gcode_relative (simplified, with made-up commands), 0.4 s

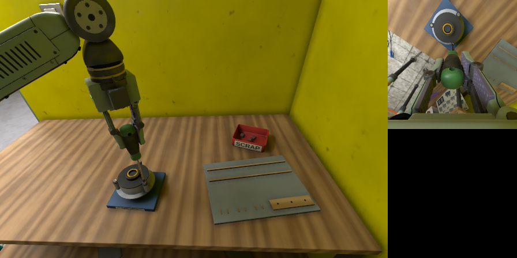R 627 106 248, 0 1 -100, 80 -60 0, 31. Base. Camera 359 -165 511, 75 30 -58, 33 -94 -6

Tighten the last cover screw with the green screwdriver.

G91 G1 X-0.4 Y1.9 Z-0.1 A-0.2 B0.5 C-49.6 S21.6
